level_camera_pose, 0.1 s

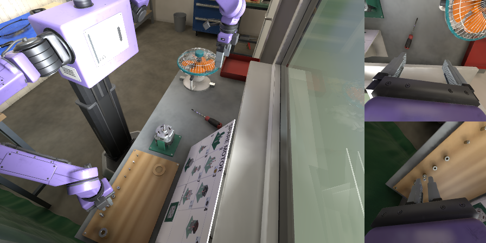R -271 708 210, 0 100 0, 76 0 65, 18. L 183 445 749, 0 100 0, 46 0 89, 94. Base. Camera 755, 1 76 65, 100 -1 0
R432677302500600500576500565018 L546611437500600500546500589094 B500500500

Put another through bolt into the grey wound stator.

R433679301500600500576500565018
